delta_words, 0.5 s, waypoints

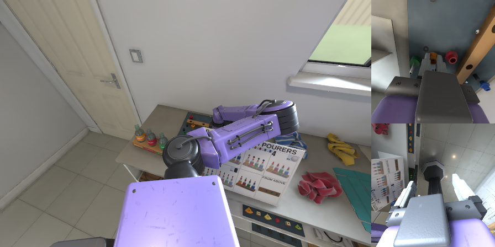R 438 270 -116, 0 100 0, 9 0 -100, 94. L 191 662 521, 0 100 0, 30 0 96, 18. Base. Head 85 46. Camera 703, 0 72 70, 100 0 0

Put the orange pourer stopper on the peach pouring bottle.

R right 0 L left 31 up 37 near 1 tipaway 0 close 17 B500500499 E499500
